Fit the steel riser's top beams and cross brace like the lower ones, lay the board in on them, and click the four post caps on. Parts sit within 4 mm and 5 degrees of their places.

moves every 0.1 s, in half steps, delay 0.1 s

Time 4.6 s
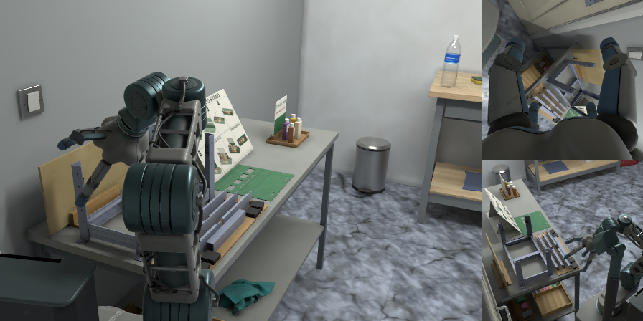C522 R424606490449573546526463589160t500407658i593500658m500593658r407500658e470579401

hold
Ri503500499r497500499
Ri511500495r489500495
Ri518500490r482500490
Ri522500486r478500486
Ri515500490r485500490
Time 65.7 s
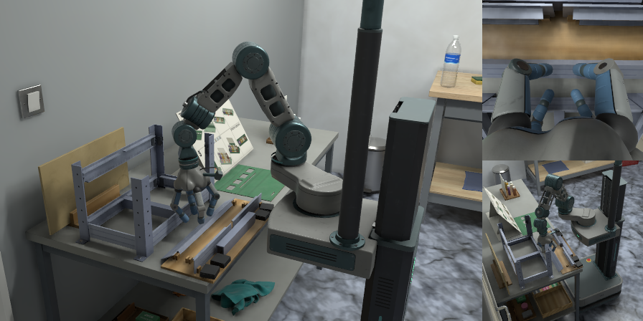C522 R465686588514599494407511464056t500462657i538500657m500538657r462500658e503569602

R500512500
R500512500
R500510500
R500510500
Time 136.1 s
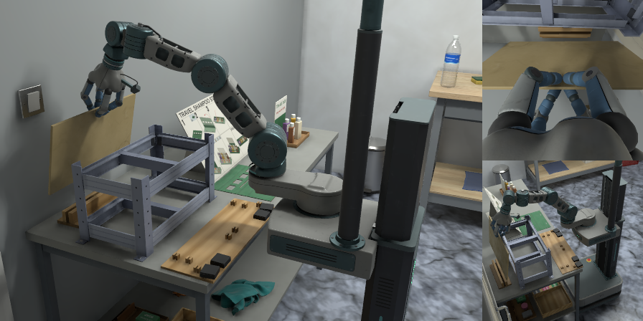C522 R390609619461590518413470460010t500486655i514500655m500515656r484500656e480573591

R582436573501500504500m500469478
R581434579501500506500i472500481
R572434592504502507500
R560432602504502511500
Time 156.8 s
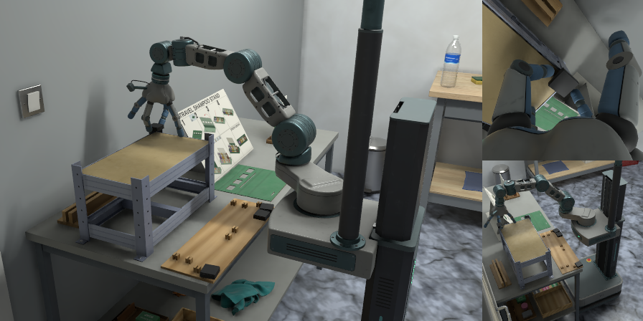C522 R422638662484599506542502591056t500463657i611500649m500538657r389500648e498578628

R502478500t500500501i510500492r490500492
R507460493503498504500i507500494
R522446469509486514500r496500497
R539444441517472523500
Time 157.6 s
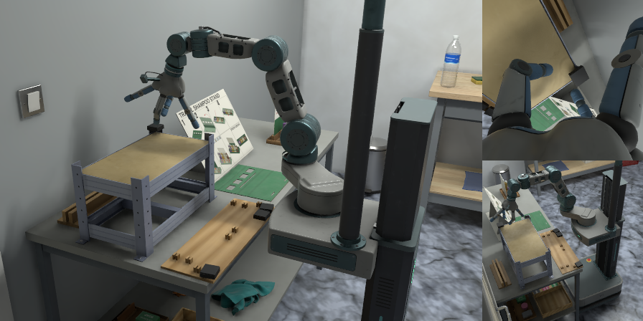C522 R431625642468594513505488599055t500463658i624500639m500537657r376500638e523564615

R541500392522434498500
R545502389520434496500
R550504386517434494500
R558504386515432493500
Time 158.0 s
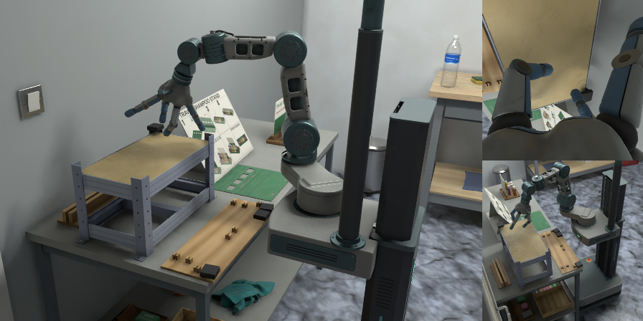C522 R439626619463592511459473587055t500463658i624500639m500537657r376500638e536561610

R565506389513434491500
R570508392509434492500
R572508391505436493500
R574508393501436494500
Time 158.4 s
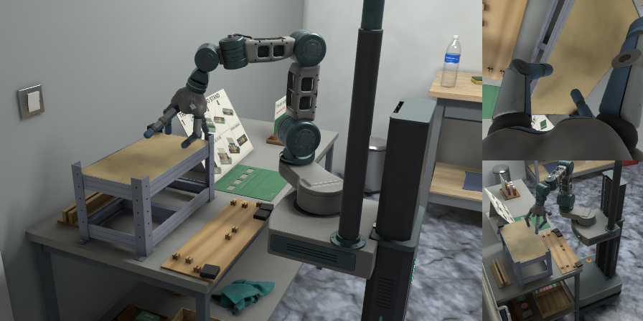C522 R453627595464593502422468554055t500463658i624500639m500537657r376500638e547561612

R575510395501436496500
R574510393502436498500e523502522
R574512391502436502500
R572516393503434504500
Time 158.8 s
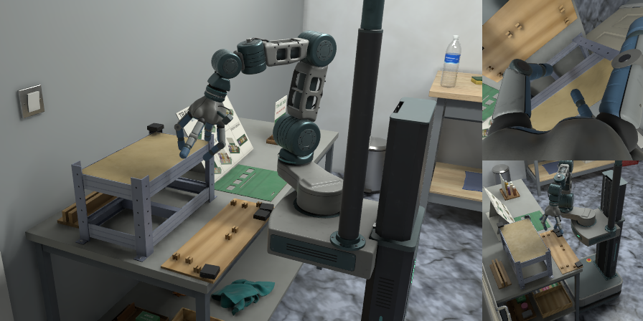C522 R471630569467594487406468506055t500463658i624500639m500537657r376500638e552562617

R562528395507432503500
R553542397511432504500
R540554404515432503500
R527568413521434504500
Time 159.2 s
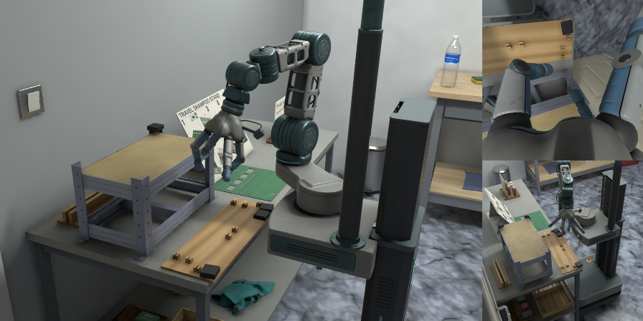C522 R481636550472594480413466464055t500463658i624500639m500537657r376500638e543562617

R509584425527436503500
R495594436533438499500
R483602444536442497500
R478608451536444495500
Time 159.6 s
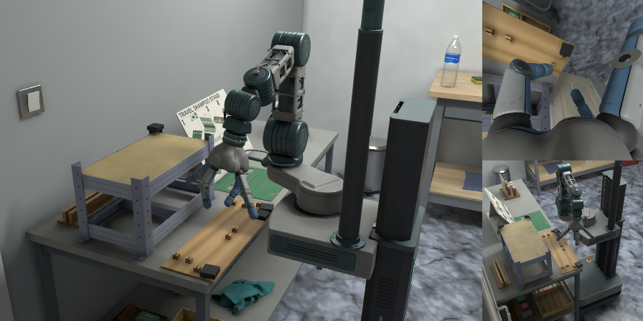C522 R482658534480598492445482418055t500463658i624500639m500537657r376500638e525561595

R477610460529450494500
R483602469524460495500
R490574482514478497500
R494546493504492499500
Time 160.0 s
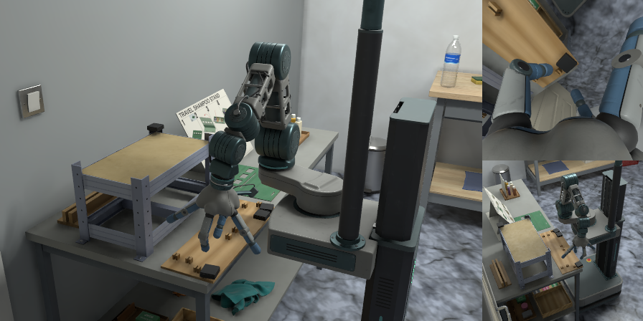C522 R479677528485599504470500405055t500463658i624500639m500537657r376500638e513566572

R498522498
hold
R500502500
R500500502
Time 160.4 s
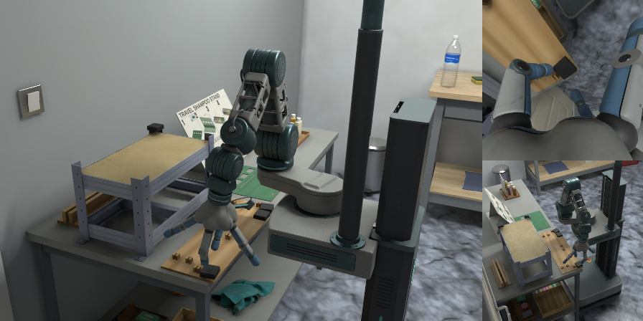C522 R478681527485599504472500404055t500463658i624500639m500537657r376500638e512567571

hold
hold
R500514500
R500528500
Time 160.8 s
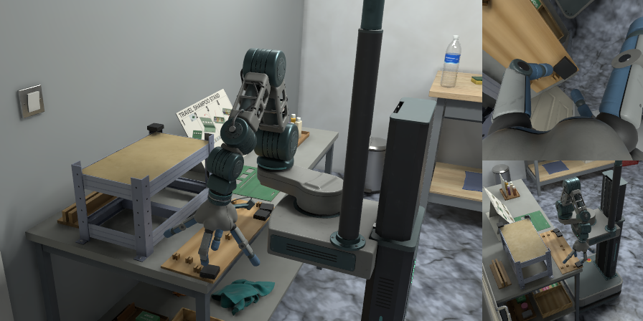C522 R478681527485599504471500404055t500463658i624500639m500537657r376500638e512568570

R500542502
R500546502
R500542502
R500532500500500500500
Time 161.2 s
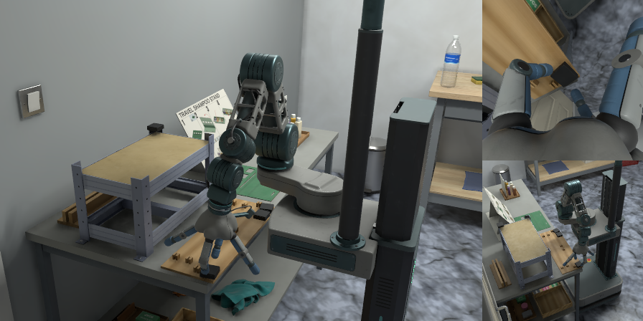C522 R478690527485599504471500404055t500463658i624500639m500537657r376500638e509571565

R500518500
hold
R500502500
hold
hold
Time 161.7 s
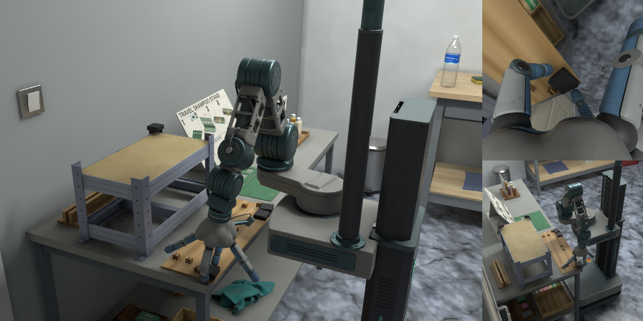C522 R478694527485599505471500404055t500463658i624500639m500537657r376500638e509572563

Rt500505500m500496500
hold
Rt500505500
Rt500506499m500496500
Rt500507499m500496500
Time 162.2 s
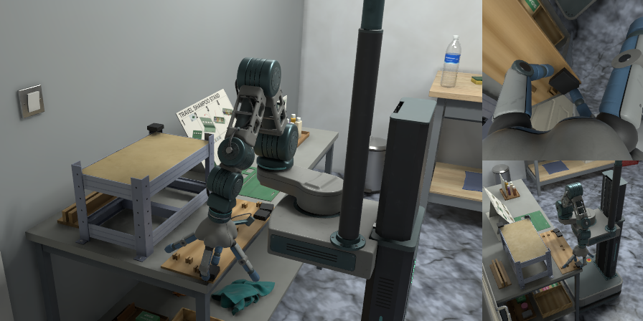C522 R478694528485599505471501404047t500466658i624500639m500533657r376500638e509572563

Rm500496500
Rt500505500m500496501
Rt500505500m500496500
Rt500501500m500499500
R500502498t500510496i499500501m500486494r502500502
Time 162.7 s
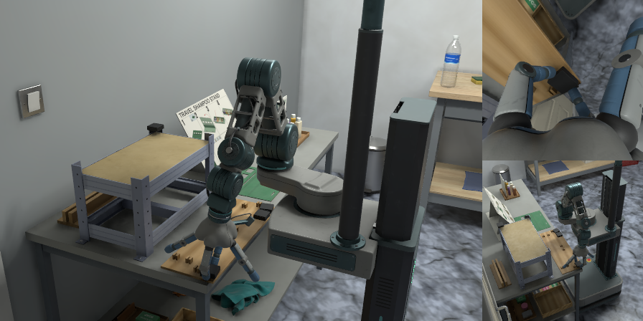C522 R478694528485599505471500404041t500470658i624500639m500530658r376500638e509572563

Rt500519491i496500504m500473486r505500504
Rt500524488i493500506m500465480r507500506
Rt500522488i493500506r507500506
Rt500517492i493500506m500472486r507500505
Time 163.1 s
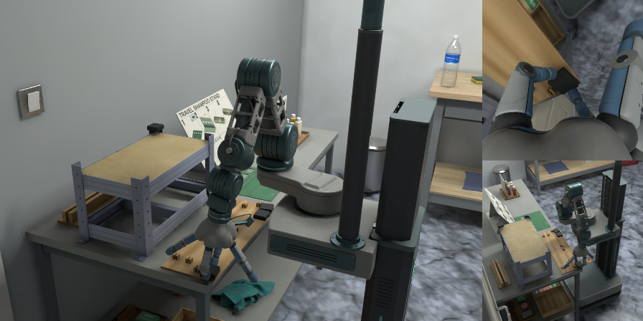C522 R478694527485599504471500404036t500473656i617500644m500528657r383500644e509572563

R500498500t500510496i493500505m500481491r507500505
R500484500i493500505m500481492r507500505
R500464500t500513495i494500504m500478490r507500505
R500432502t500516493i494500504m500475487r507500505
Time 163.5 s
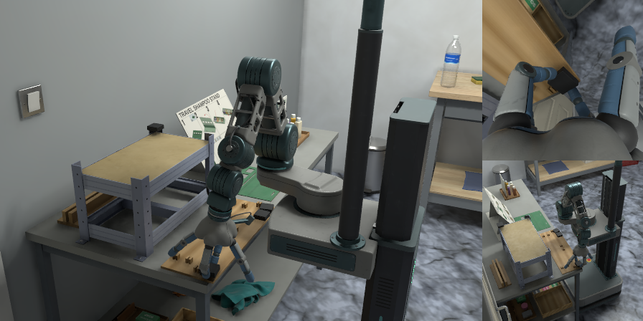C522 R478690527485599504471500404037t500473657i610500649m500528657r390500650e510570565

R496404503496500499500t500510496i494500504m500482492r507500504
R493386506489502498500t500511496r503500502
R488380511485502499500t500513495i498500501m500478490
R486376513483502497500t500516493i501500499m500475487r501500500
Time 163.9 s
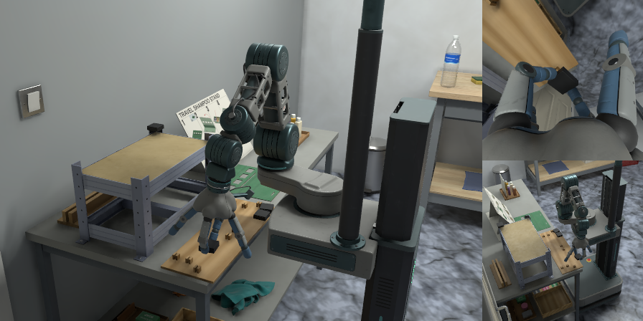C522 R477668528486599497471493405037t500472657i605500653m500528657r396500653e516563582

R484376513483504497500t500518492i501500499m500471485r500500499
R481376516483504497500t500520491i499500501m500468483
R471380520485504497500t500522489i497500502m500466480r503500502
R455388528485504497500i498500501r506500503
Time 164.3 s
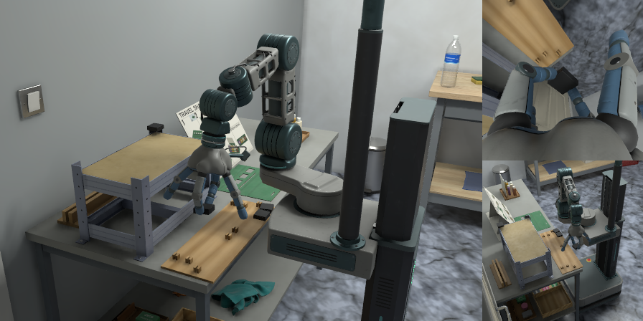C522 R473642531487598486468482407036t500473657i604500653m500527657r396500653e524561597

R436402537487504498500i502500499
R418422549492504502500i501500499r502500501
R403444554496504503500r502500501
R394468558500504502500i501500499
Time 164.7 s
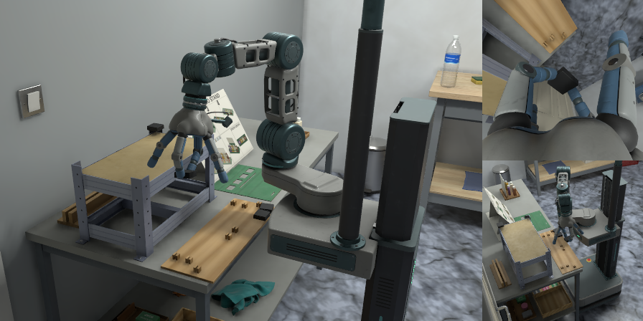C522 R455624542486597480466476409036t500473656i604500653m500528657r402500656e523561598

R390484561502504502500i498500501
R388494562503506504500e433518491
R388500562503506505500i496500502
R390502561505506505500
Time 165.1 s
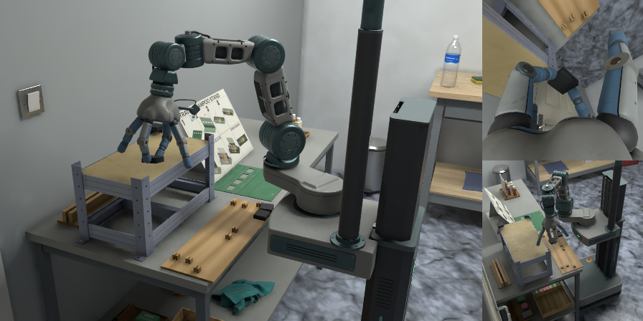C522 R434623554484597482464477410036t500473656i603500654m500528657r403500656e509564596

R389502557507504505500
R386506554509504504500i498500501
R386508552511504504500
R382510544515504501500
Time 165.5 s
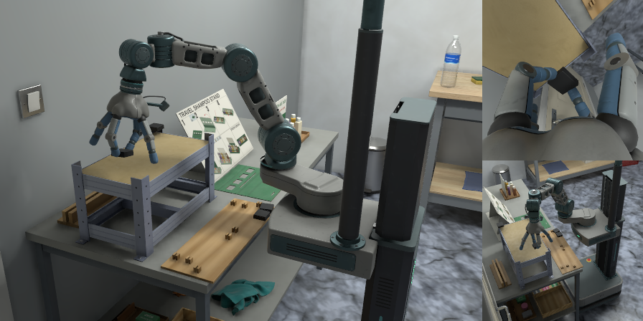C522 R411624566482598488462482409036t500473656i600500655m500528657r403500656e490571593

R381514537518504498500
R393516526520504496500
R408516519520504496500e382602451
R427516513518502498500
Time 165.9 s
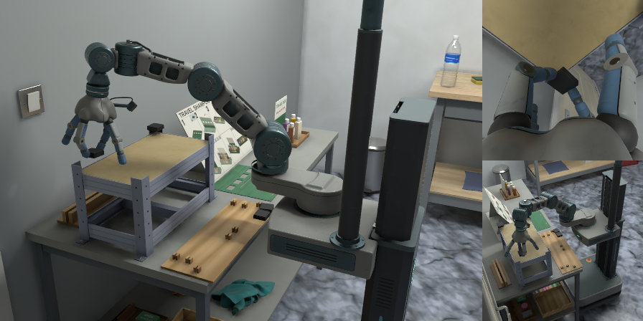C522 R390628573485599501459495409036t500473656i600500655m500528657r403500656e466586584

R454526505512500500500
R480524500
R495512503502502502500
hold
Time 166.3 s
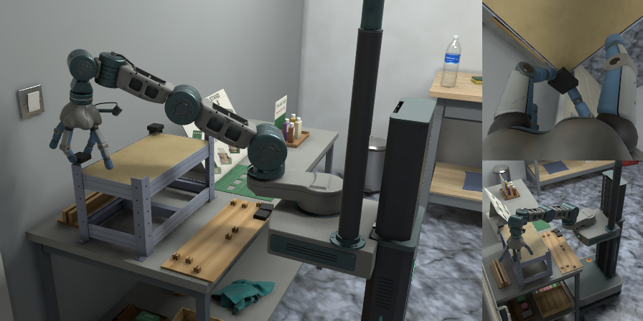C522 R383632575486599506459500409036t500473656i600500655m500528657r403500656e457596580

R497502496
hold
R500500500
hold
R500502500500500498500
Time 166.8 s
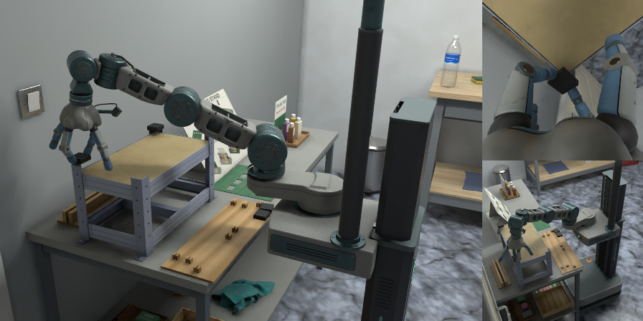C522 R383633575486599506459500409036t500473656i600500655m500528657r403500656e457597580

R500508500497500495500
R500516500494500493500
R500520500t500521490i498500500m500465479
R500522502
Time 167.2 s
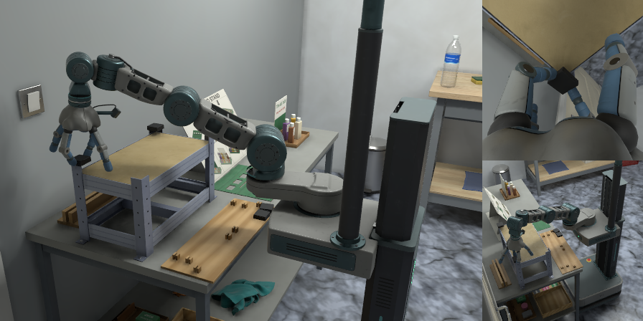C522 R383635574489599504459499409036t500473656i600500655m500528657r403500656e457596579

R500524502
R500524500
R502526500
R502530500
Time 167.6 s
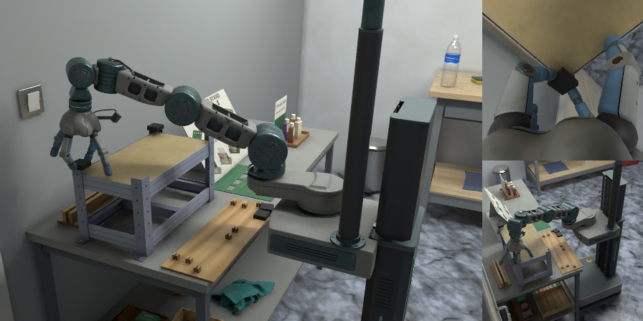C522 R383638575488599504459499409035t500473656i598500655m500528657r403500656e457597582

Rt500522490i499500501m500466481
R502522500
R500514500
R500504500
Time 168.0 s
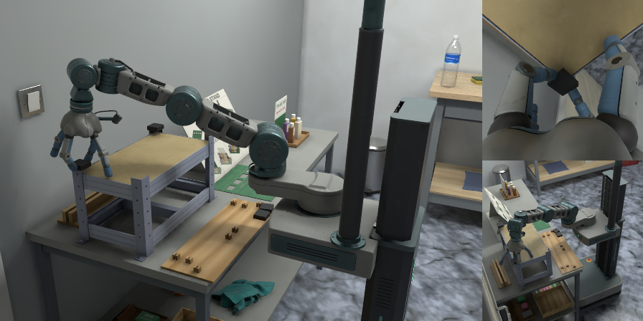C522 R383638575487599504459498409035t500474656i597500656m500528656r403500656e457597582

R502498500
R502492500
R502492500
R502492498
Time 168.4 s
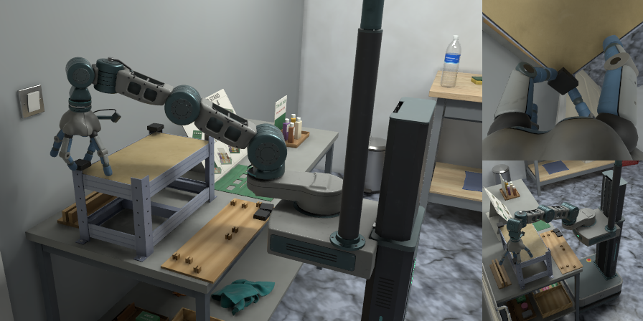C522 R383637575489599504459499409036t500474656i597500656m500529657r403500656e457596580

R502492500
hold
hold
R502498500
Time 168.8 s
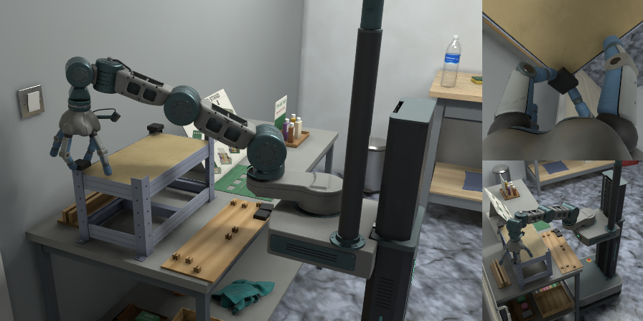C522 R383637575490599504459499409036t500473656i597500656m500528657r403500656e457596580

hold
hold
hold
R502498500
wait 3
Rt500518491m500472485
Rt500507497m500489496
Rt500499500m500501500
Rt500497500m500503500
R500500500t500496500m500504500
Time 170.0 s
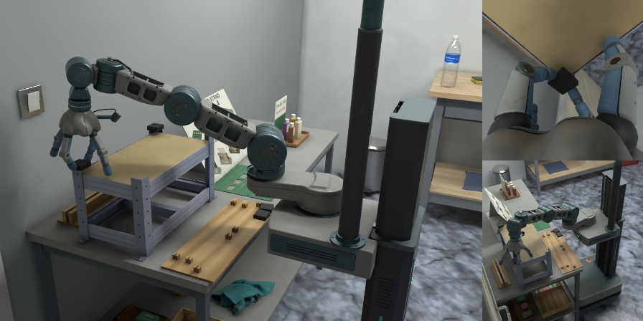C522 R383637575489599504459499409039t500472657i597500656m500530657r403500656e457596580

Rt500492500i512500493m500507500r488500493
Ri515500492m500506500r484500490
Ri515500491m500504500r483500489
R500498502t500499501i514500491m500501500r484500489
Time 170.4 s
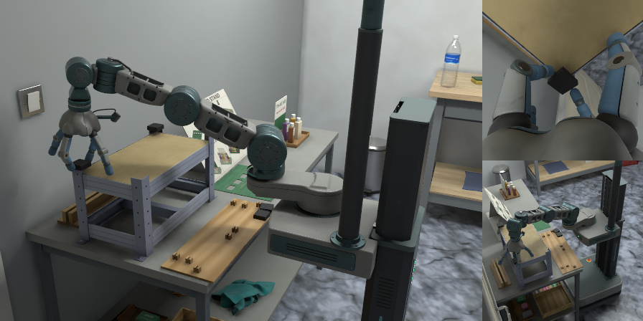C522 R383637575489599504459499409054t500464657i608500650m500536657r391500650e457596580

R500482500i513500490r488500491
R504464499i510500492
R518454496503502505500i506500495r496500497e519466504
R535452499507506513500e536454538
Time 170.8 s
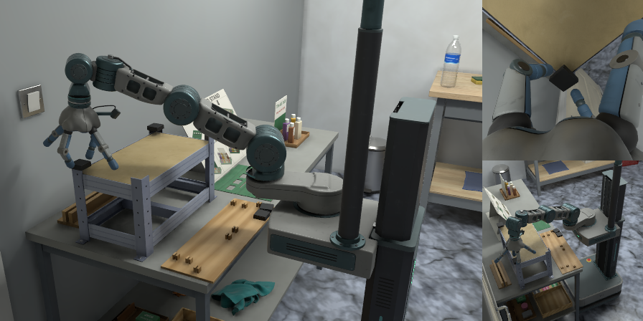C522 R383633574489599504459499409054t500463658i622500640m500537657r377500640e458593578

R548452506505510515500
R570458514500520510500i501500499r499500499
R595466524494530501500
R614468540491538496500
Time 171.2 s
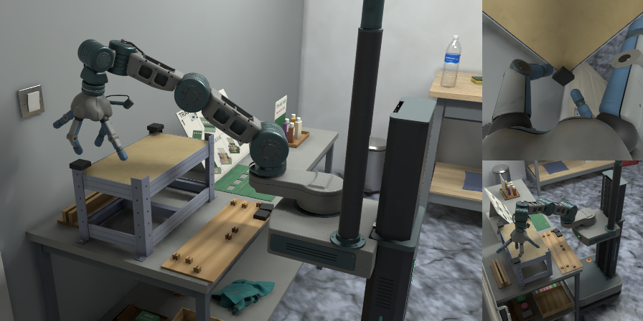C522 R395623576480598509449498414054t500464658i624500639m500537657r376500639e469584589

R619470545488542492500
R619472541490542490500
R619472541490542490500
R617474542492540491500
